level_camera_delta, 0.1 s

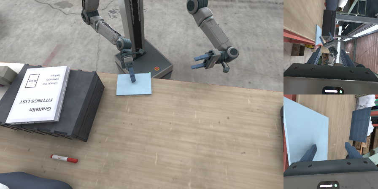R -83 682 452, 23 49 -84, 13 -87 -47, 87. L 266 633 519, -97 0 -25, 0 -100 0, 60. Camera 1433, -4 89 46, 100 5 0

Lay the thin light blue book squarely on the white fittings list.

R493501543501500500502 L500500500
